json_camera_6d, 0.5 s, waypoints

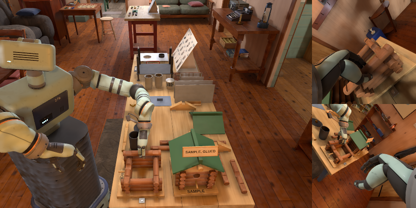R -250 184 616, 0 82 58, 96 -16 22, 32, tips 13 17 104, 17 62 105, 3 62 105. L -62 220 952, 0 81 58, -1 -58 81, 19, tips 13 -24 104, 18 -55 105, 4 -55 105. Base. Camera 836, 0 -82 -58
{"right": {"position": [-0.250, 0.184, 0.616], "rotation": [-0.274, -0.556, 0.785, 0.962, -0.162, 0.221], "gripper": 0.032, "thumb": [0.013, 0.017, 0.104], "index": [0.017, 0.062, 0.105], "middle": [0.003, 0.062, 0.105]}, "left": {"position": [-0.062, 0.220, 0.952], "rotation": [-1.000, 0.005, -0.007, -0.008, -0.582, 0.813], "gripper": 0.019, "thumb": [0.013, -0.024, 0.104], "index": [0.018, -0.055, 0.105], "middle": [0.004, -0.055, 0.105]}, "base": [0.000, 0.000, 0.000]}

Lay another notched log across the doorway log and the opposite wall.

{"right": {"position": [-0.250, 0.184, 0.616], "rotation": [-0.274, -0.555, 0.785, 0.962, -0.161, 0.222], "gripper": 0.032, "thumb": [0.012, 0.017, 0.104], "index": [0.017, 0.061, 0.105], "middle": [0.003, 0.062, 0.105]}, "left": {"position": [-0.062, 0.232, 0.961], "rotation": [-1.000, -0.006, 0.002, 0.005, -0.568, 0.823], "gripper": 0.004, "thumb": [0.014, -0.038, 0.100], "index": [0.017, -0.046, 0.102], "middle": [0.004, -0.050, 0.103]}, "base": [0.000, 0.000, 0.000]}
